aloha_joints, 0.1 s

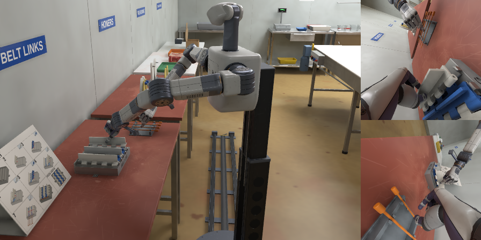R joints 26 88 -71 108 161 -7 -144, 431 -407 66, 53 -17 -83, 30 95 0, 7, tips 15 31 124, 15 63 126, 6 43 74, -10 40 66, -22 40 59. L joints 85 -4 -131 56 14 11 43, 638 -160 96, 54 -21 -81, 26 96 -8, 0, tips 15 -36 125, 16 -52 126, 7 -45 64, -10 -42 57, -22 -41 52. Torso joints 877. Base. Camera 610 1558 848, -19 -91 -36, -98 20 0
[1.490, -0.075, -2.294, 0.983, 0.236, 0.199, 0.753, 0.00, 0.015, -0.036, 0.125, 0.016, -0.052, 0.126, 0.007, -0.045, 0.064, -0.010, -0.042, 0.057, -0.022, -0.041, 0.052, 0.459, 1.539, -1.245, 1.877, 2.802, -0.123, -2.516, 0.07, 0.015, 0.031, 0.124, 0.015, 0.063, 0.126, 0.006, 0.043, 0.074, -0.010, 0.040, 0.066, -0.022, 0.040, 0.059, 0.877, 0.000, 0.000, 0.000]

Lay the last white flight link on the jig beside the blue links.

[1.485, -0.061, -2.274, 1.013, 0.219, 0.154, 0.722, 0.00, 0.017, -0.045, 0.122, 0.017, -0.049, 0.124, 0.007, -0.044, 0.064, -0.010, -0.042, 0.057, -0.021, -0.041, 0.052, 0.459, 1.539, -1.246, 1.878, 2.800, -0.122, -2.514, 0.07, 0.015, 0.031, 0.124, 0.015, 0.063, 0.126, 0.006, 0.043, 0.074, -0.010, 0.040, 0.066, -0.022, 0.040, 0.059, 0.877, 0.000, 0.000, 0.000]
